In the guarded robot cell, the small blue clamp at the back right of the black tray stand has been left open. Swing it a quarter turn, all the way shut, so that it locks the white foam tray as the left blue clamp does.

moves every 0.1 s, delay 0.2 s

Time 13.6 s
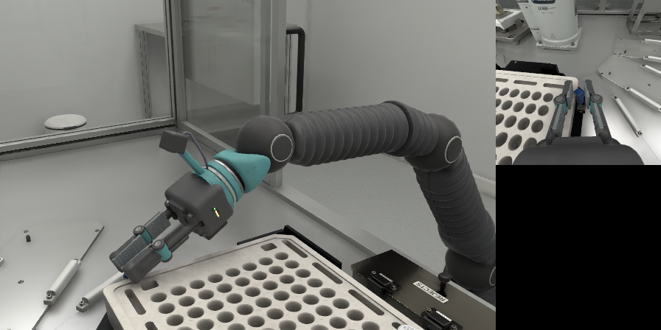C522 R467582378431542441435500576019e584575467

R500500501500497500500
R500500501500493500500
R500500501501489500500
R500500501501486501500
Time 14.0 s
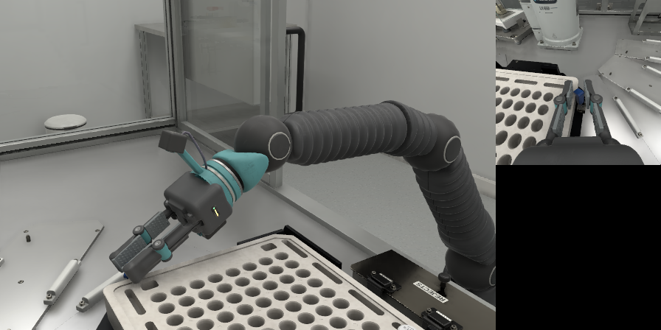C522 R467582378433542438432500574019e583575468

R500500501500485501500
R500500501500485501500
R500500501501484501500
R500500501501484501500
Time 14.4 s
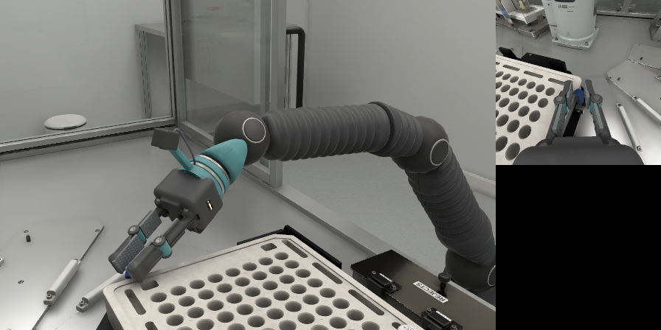C522 R467582378445542427420501560019e579577470

R500500501500484501500
R500500501500485501500
R500500501500487501500
R500500501500491501517
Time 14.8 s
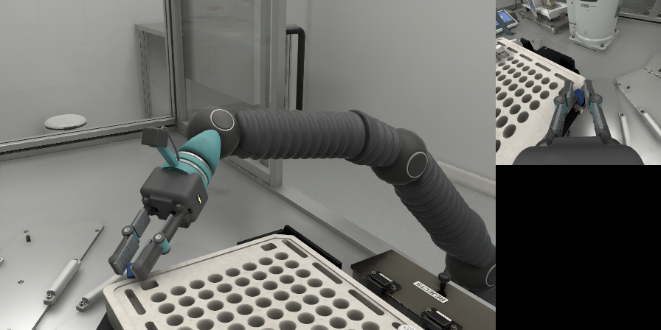C522 R467582378464541416408501540019e571583470

R500500501500495501500
hold
hold
R501499501
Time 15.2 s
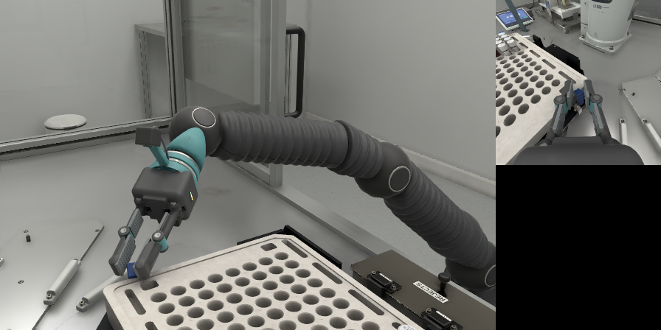C522 R467582378476540412404501527019e564590469

R501499500
hold
R500500500501503500500
R500499500501507500500
